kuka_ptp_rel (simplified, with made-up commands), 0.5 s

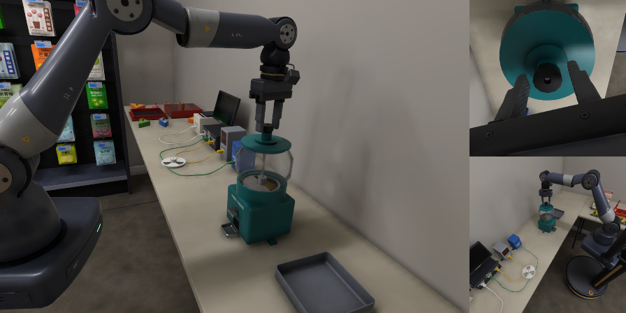R joints -20 45 44 0 91 75, 599 201 323, -1 0 -100, -82 -57 0, 51. Torso joints 590. Camera 439 -480 518, 10 92 -39, 99 -9 5

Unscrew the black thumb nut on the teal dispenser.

PTP_REL {A1 -0.02, A2 0.13, A3 -0.19, A4 -0.03, A5 0.14, A6 0.01}
GRIP(25.5)
